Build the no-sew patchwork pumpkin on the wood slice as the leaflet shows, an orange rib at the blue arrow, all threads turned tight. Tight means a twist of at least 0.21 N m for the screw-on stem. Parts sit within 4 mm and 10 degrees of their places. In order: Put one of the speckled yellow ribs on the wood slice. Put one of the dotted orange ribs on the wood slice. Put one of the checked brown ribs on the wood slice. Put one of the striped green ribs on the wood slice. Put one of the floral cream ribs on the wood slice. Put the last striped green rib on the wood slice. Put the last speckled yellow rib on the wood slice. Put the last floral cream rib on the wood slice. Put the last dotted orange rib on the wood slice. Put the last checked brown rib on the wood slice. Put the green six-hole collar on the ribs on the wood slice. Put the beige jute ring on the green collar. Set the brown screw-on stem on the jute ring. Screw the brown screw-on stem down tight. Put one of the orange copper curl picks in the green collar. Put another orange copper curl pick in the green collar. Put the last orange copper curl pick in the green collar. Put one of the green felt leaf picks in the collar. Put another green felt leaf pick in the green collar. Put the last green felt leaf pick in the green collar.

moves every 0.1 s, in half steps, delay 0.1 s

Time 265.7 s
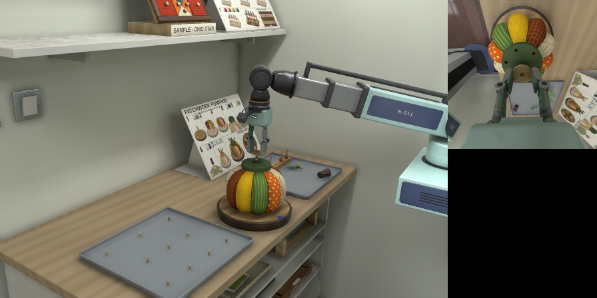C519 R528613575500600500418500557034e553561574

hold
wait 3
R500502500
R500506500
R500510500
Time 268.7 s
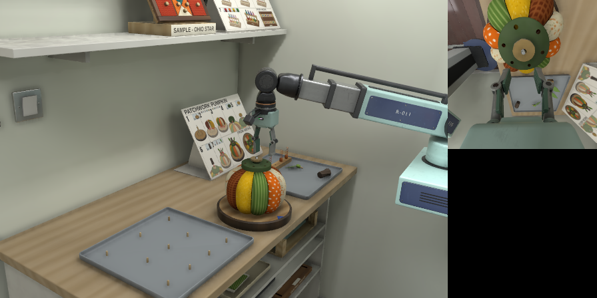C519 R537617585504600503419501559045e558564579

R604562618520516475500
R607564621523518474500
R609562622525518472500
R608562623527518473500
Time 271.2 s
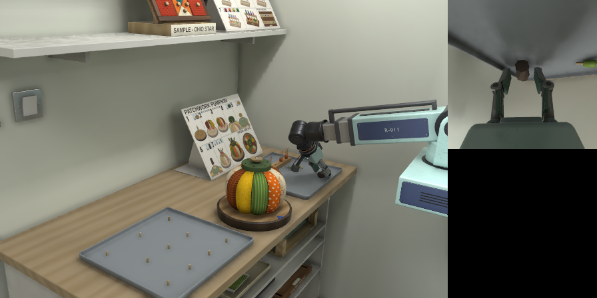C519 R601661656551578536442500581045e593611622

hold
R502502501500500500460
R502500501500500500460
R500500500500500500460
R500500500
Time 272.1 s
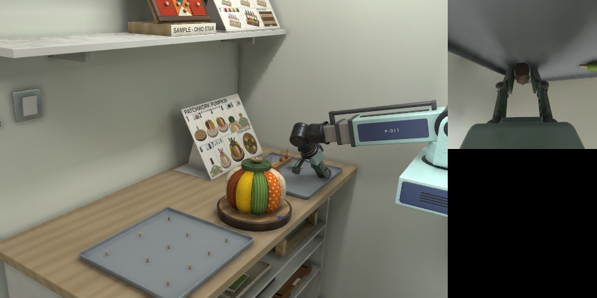C519 R602663656551578536442500581025e594612623

hold
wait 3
R500480500
R497456497499500502500
R488426486495500503500
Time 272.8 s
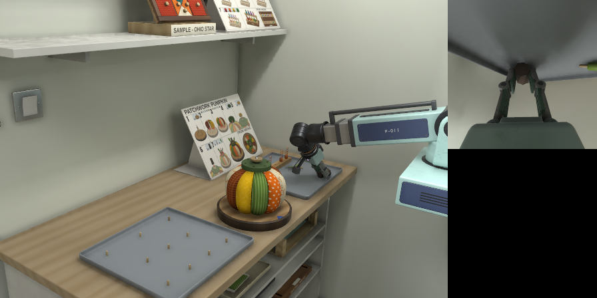C519 R602662656551578536442500581024e594612623

R471408470489498507500
R449408442474496517500
R425416418456492526500
R410426399444490533500
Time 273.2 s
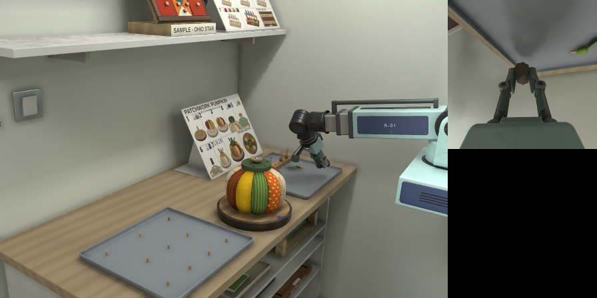C519 R598650652547582532441502581024e593600621

R398432389438486539500
R396434384434486545500
R394434383433484546500
R394432383433484548500
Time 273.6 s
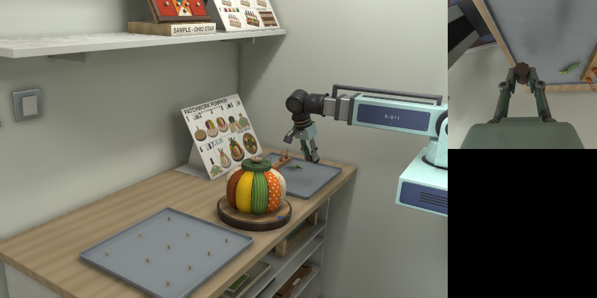C519 R583638636528596507434514574024e589584620

R392432383434484551500
R392430383435486553500
R392430383437486556500
R392428383439486556500
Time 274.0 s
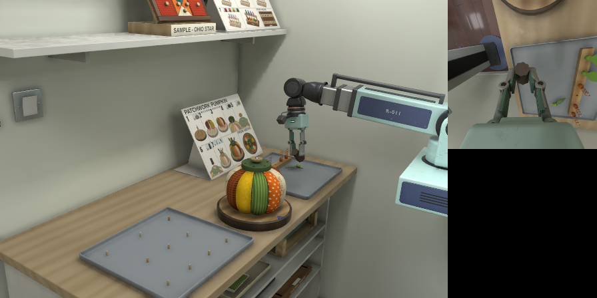C519 R567628618503597474424519562024e586575620

R394428383440486559500
R394426383440488559500
R395428386444490558500
R399430393453494550500
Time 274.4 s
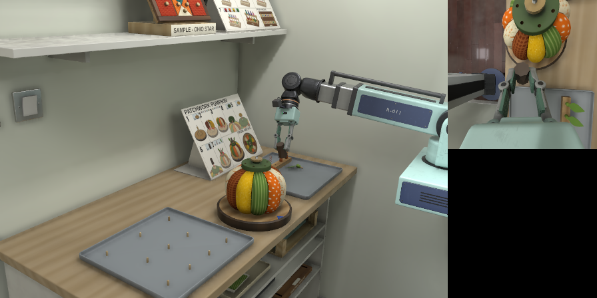C519 R550617599479581445414512550024e584574619

R409438403463496539500
R423452418476498524500
R438472435
R459498456494500506500
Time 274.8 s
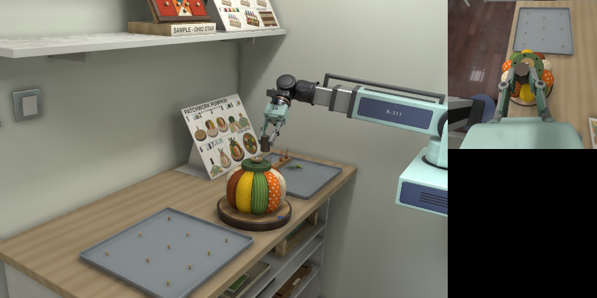C519 R535607583465560428411502545024e578575614

R477518474
R489522488
hold
hold
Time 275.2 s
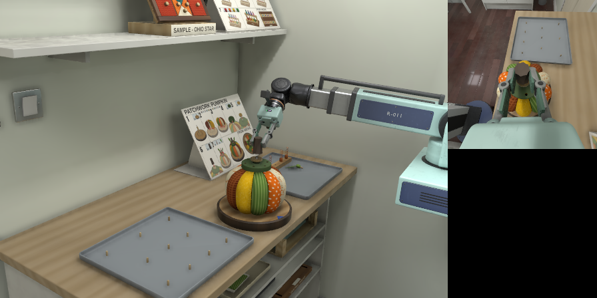C519 R530608578463557427411501545024e574577610

hold
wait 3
R500504500
R500508500
R500512500499500502500
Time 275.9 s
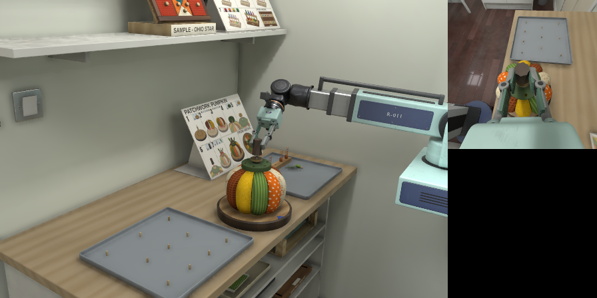C519 R529609578463557427411501545024e574578610

R500514500
R500514500
hold
hold
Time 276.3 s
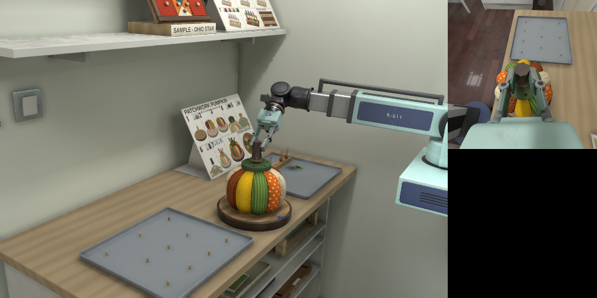C519 R529611577463557427411500545024e574580610

hold
R500500500
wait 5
R500500500500500500518
hold
hold
hold
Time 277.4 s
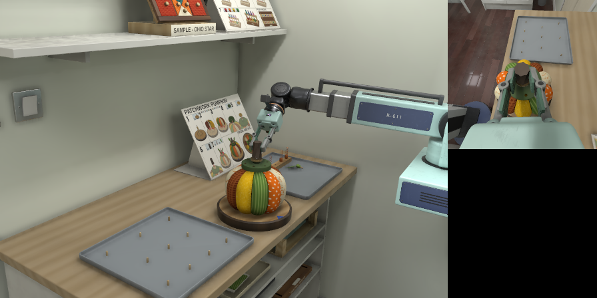C519 R529611577463557427411500545030e574580610

hold
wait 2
R498500499508498496500
R498500499515498492500
R497498497527492487500
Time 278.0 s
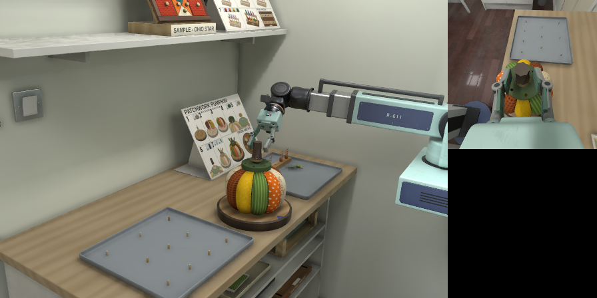C519 R529611577463557427411500545042e574580610

R497498497534484483500
R495498496545470483500
R495498496551454482500
R495498496559434487500
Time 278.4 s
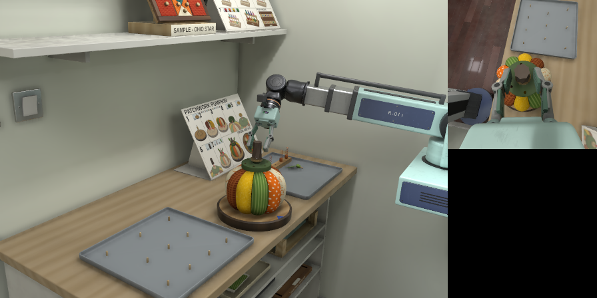C519 R529611577473572436408500538042e568573606

R495498496563416492500
R495498494565396501500
R497498495564380509500
R497498495558370516500
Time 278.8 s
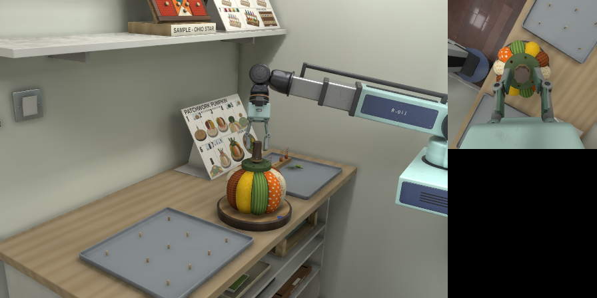C519 R528611576500591458400498497042e553563595

R499498496550368522500
R501500496540376525500
R501500496530390526460
R503500499519420520460
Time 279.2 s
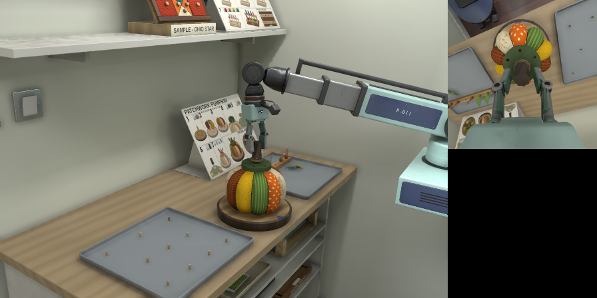C519 R528611575507599490427499432042e548559579

R500500500509454511460
R500500500503480505473
hold
hold
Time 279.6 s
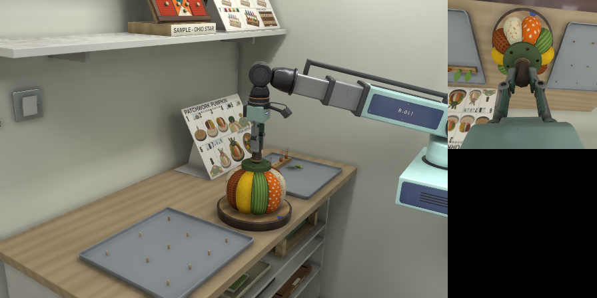C519 R528610575501600500454500411024e552559574

hold
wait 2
R498502499499522502500
R498502499499548502500
R498502499500584500500
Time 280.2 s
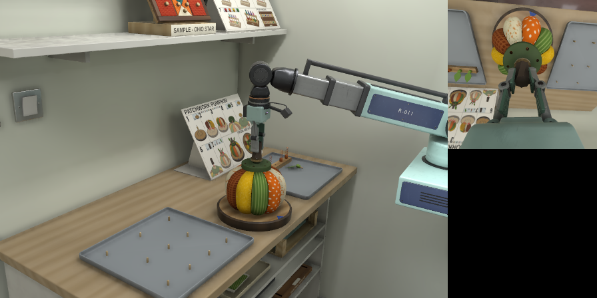C519 R528610575501600500450500413024e552559574

R498502499500612500500
R498502499500632500500
R498502499502642501500
R498502499502644501500
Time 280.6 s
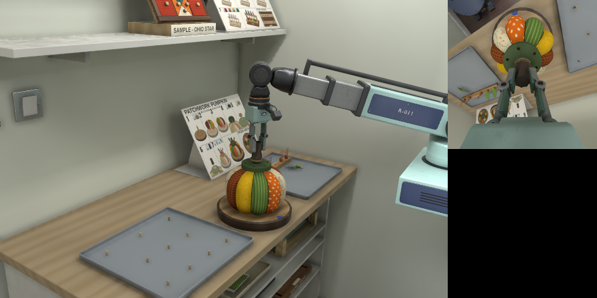C519 R528610575500600500410500457024e552559574

R498502499502646501500
R498502499500646500500
R498502499500646500500
R498502499500646500500
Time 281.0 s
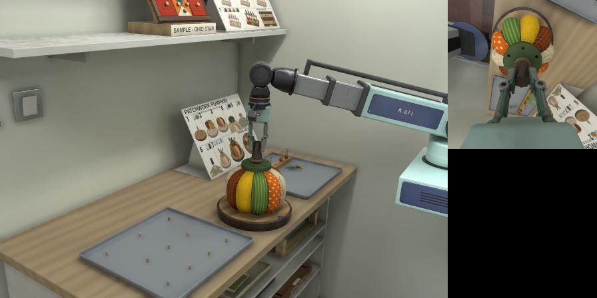C519 R528611575500600500406500534024e552559574

R498502499500646500500
R498502499500646500500
R498502499500646500500
R498502499500646500500
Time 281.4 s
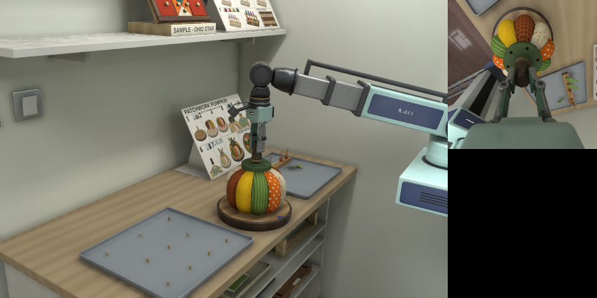C519 R528611575500600500458500591024e553559574

R498502499500646500500
R498502499500646500500
R498502499500646500500
R498502499500646500500
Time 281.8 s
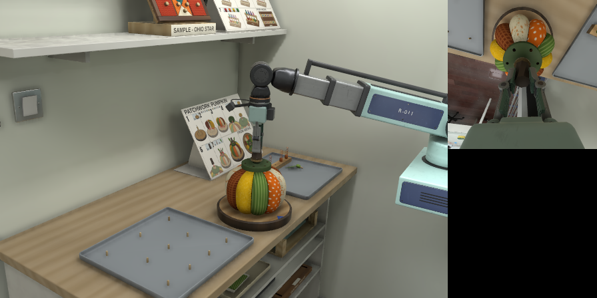C519 R528611575500600500536500593024e553559574

R497502501501646498500
R497502501501646498500
R497502501500646500500
R498502499500648500500
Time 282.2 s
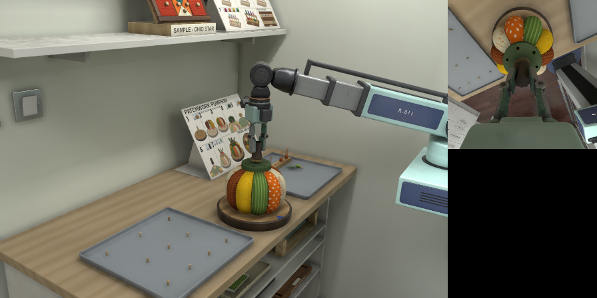C519 R528611575500600500592500540024e553559574

R498502499500648500500
R498502499500646500500
R497502501500646500500
R497502501500646500500
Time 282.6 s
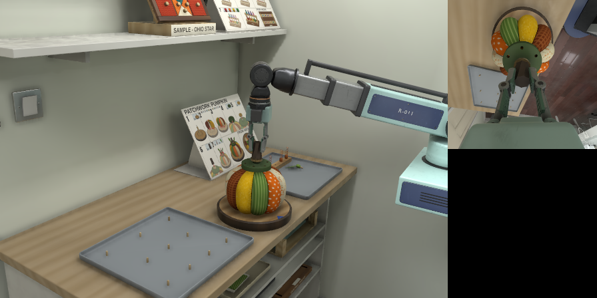C519 R528611575500600500592500462024e553559574

R497502501500642500500
R498502499500624500500
R498502499500600500513
R498502499500564500500
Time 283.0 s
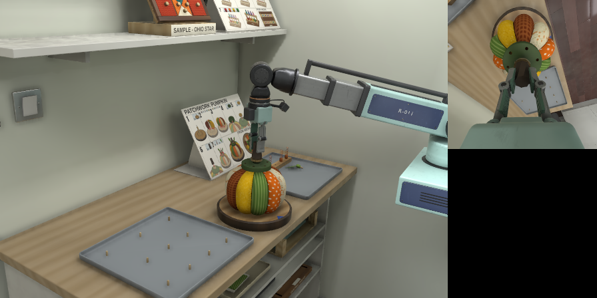C519 R528611575500600500543500410024e553559574

hold
R498502499500514500500
hold
hold
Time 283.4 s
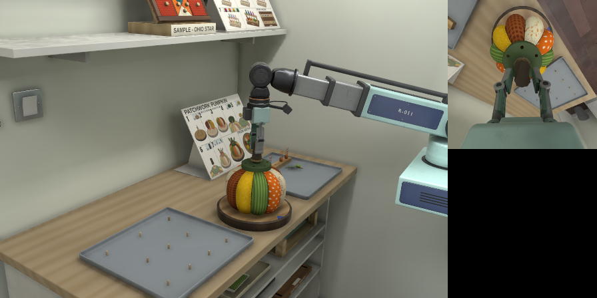C519 R528611575500600500523500403037e553559574

R502500501500498500500
R502500501500478500500
R500500500500454500500
R500500500500420500500
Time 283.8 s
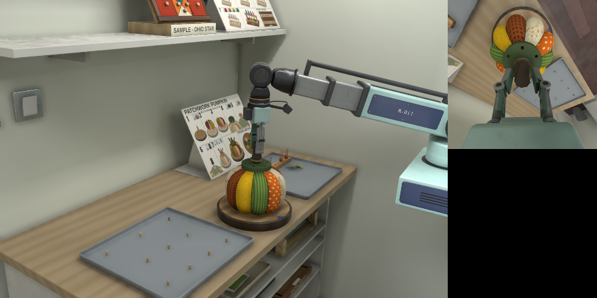C519 R528611575500600500528500404037e553559574

R500500500500392500500
R500500500500372500500
R500500500500364500500
R500500500500360500500
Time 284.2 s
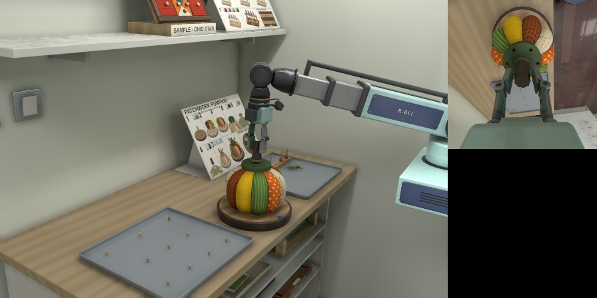C519 R528611575500600500576500435037e553559574

R500500500500360500500
R500500500500358500500
R500500500500358500500
R500500500500358500500
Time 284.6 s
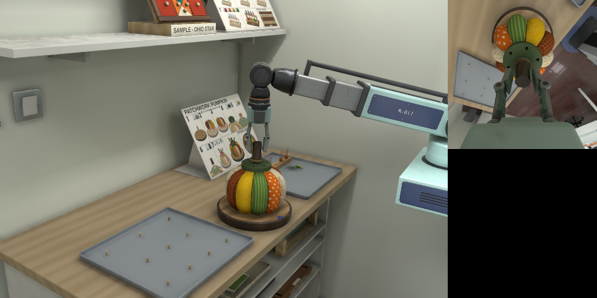C519 R528611575500600500600500507037e553559574

R500500500500360500500
R500500500500360500500
R500500500500360500500
R500500500500358500500
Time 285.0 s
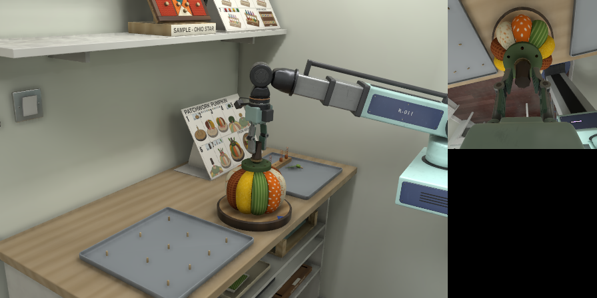C519 R528611575500600500567500574037e553559574

R500500500500358500500
R500500500500358500500
R500500500500358500500
R500500500500360500500
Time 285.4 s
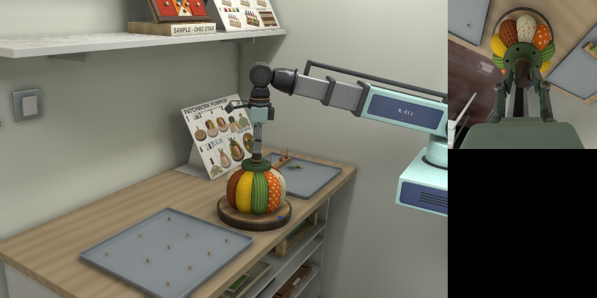C519 R528611575500600500495500600037e553559574

R500500500500360500500
R500500500500360500500
R500500500500358500500
R500500500500358500500
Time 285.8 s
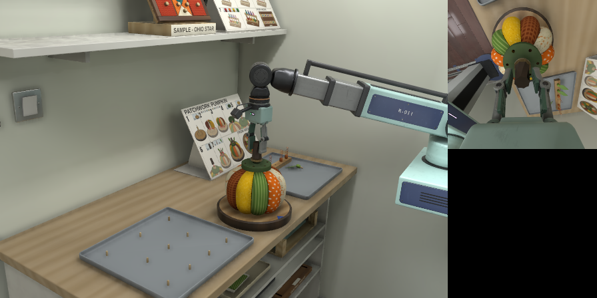C519 R528611575500600500427500568037e552559574

R500500500500358500500
R500500500499358502500
R500500500499358502500
R500500500500360500500
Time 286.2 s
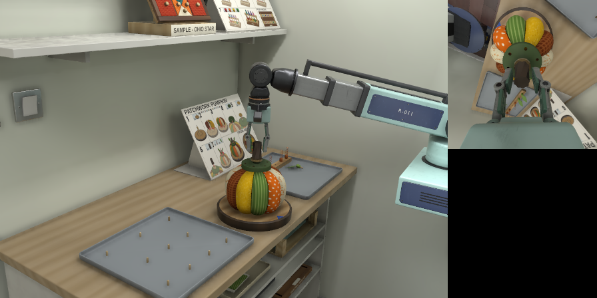C519 R528611575500600500400500497037e552559574

R500500500500362500500
R500500500500380500500
R500500500500404500500
R500500500500440500500
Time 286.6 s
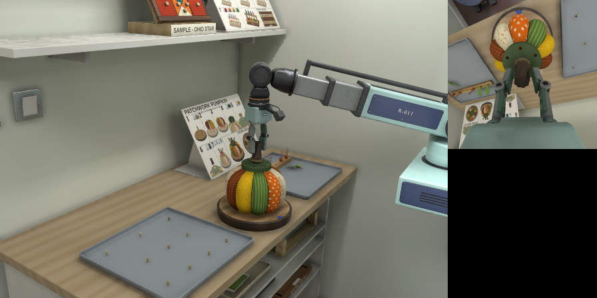C519 R528611575500600500427500432037e552559574

R500500500500468500500
hold
R500500500500496500463
hold
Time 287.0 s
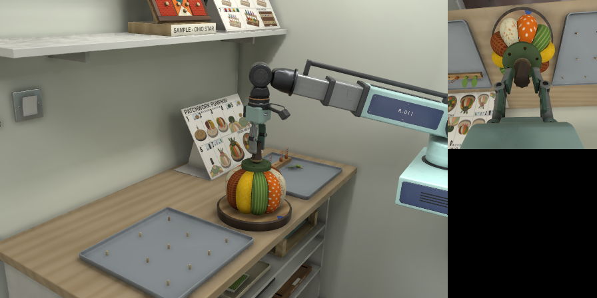C519 R528611575500600500442500419037e552559574

hold
hold
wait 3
R500500500500522500500
R500500500500546500500
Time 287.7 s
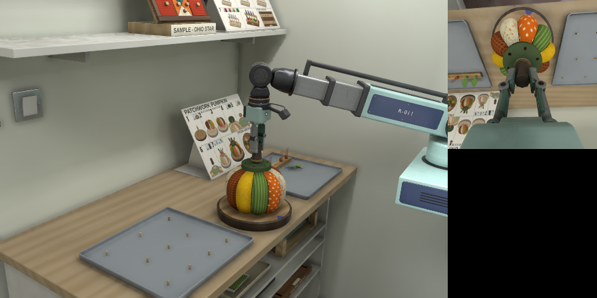C519 R528611575500600500442500419025e552559574

R500500500500582500500
R500500500500610500500
R498500499500628500500
R498500499500636500500
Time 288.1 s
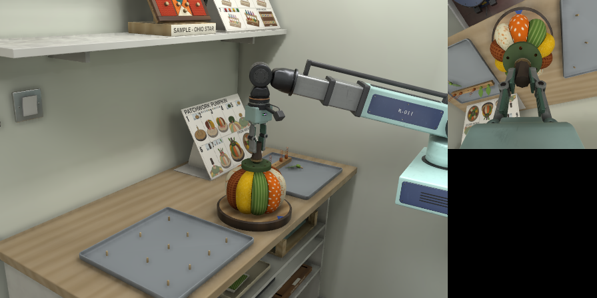C519 R528611575500600500417500445025e552559574

R498500499500640500500
R498500499500642500500
R498500499500642500500
R498500499502642501500
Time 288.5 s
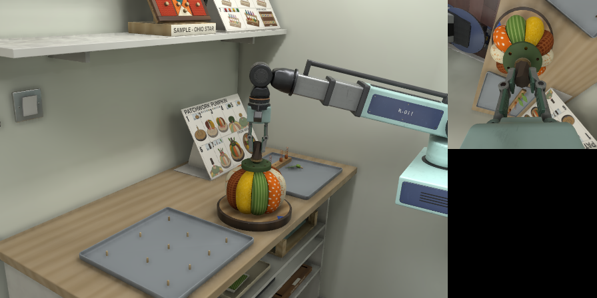C519 R528611575500600500401500517025e553559574

R498500499502642501500
R498500499500642500500
R498500499500642500500
R498500499500642500500
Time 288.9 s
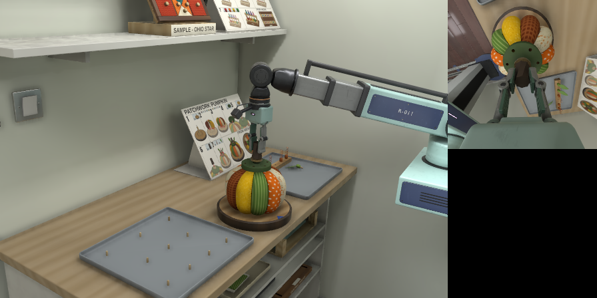C519 R528611575500600500442500581025e553559574

R498500499500642500500
R498500499502642501500
R497500501502642501500
R497500501500642500500
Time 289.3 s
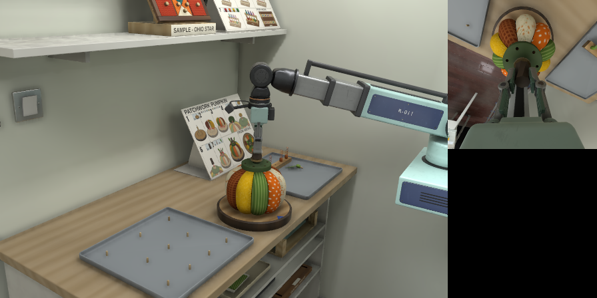C519 R528611575500600500516500599025e553559574

R497500501500642500500
R497500501500642500500
R497500501501642498500
R497500501501642498500
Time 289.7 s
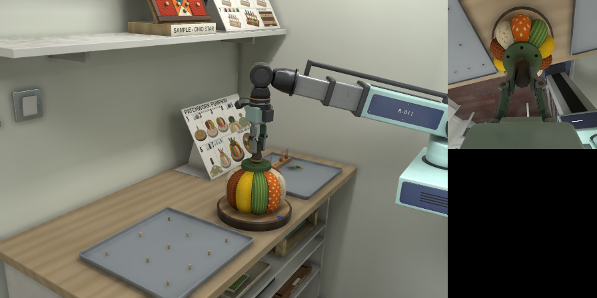C519 R528611575500600500580500559025e553559574

R497500501501642498500
R497500501501642498500
R497500501501642498500
R497500501501642498500
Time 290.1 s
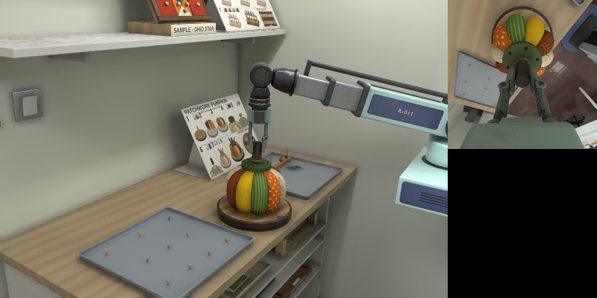C519 R528611575500600500599500486025e553559574

R499500502500642500500
R499500502500638500500
R499500502500620500500
R499500502500596500512
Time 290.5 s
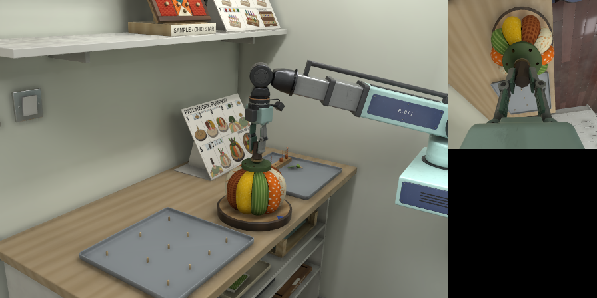C519 R528611575500600500561500421025e553559574

R500500500500562500500
hold
hold
R500500500500500500500
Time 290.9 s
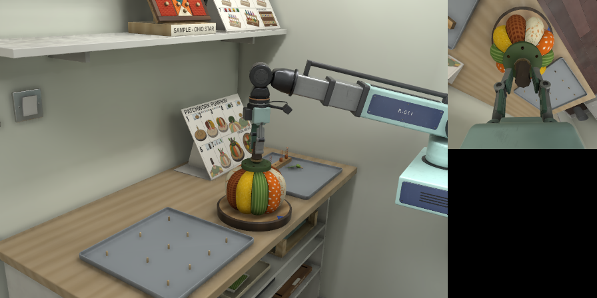C519 R528611575500600500523500403037e553559574

R500500500500480500500
R500500500500454500500
R500500500500420500500
R500500500500390500500
